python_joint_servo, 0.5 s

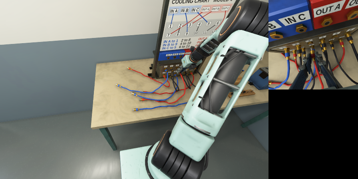R joints 45 41 11 91 15 29 -49, 581 -328 123, 41 0 -91, 0 -100 1, 15. Torso joints 409. Base. Head -9 50. Camera -4 123 690, 63 -10 -77, -16 -99 0
arm.servo_j([0.781, 0.715, 0.193, 1.591, 0.260, 0.513, -0.864])
arm.gripper.move(0.015)
torso.move(0.409)
base.move(0.000, 0.000, 0.000)
head.move(-0.162, 0.881)

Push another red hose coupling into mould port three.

arm.servo_j([0.757, 0.735, 0.180, 1.542, 0.248, 0.546, -0.845])
arm.gripper.move(0.000)
